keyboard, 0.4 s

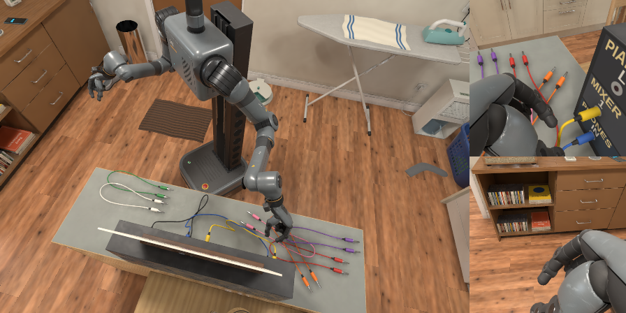R -622 907 880, -22 83 -51, -79 16 60, 11, tips 17 27 124, 25 65 125, 6 44 75, -13 40 67. L 186 936 239, -34 82 -47, -93 -22 28, 12, tips 17 -27 123, 25 -66 124, 6 -44 75, -13 -40 67. Base. Camera 1076, 4 85 52, 100 -5 0

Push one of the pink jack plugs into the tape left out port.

R> x1 L> a7 f4 w12 k1 e16 l1
